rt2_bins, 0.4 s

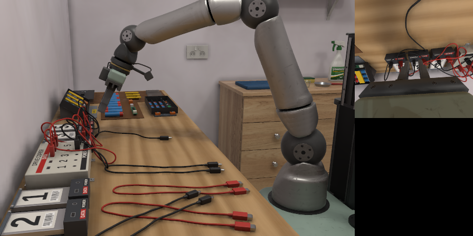R 573 -225 91, 43 0 -90, 1 100 0, 24. Camera 538 867 335, -17 -95 -25, -99 17 0

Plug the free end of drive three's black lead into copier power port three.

0 98 136 141 127 184 122 200
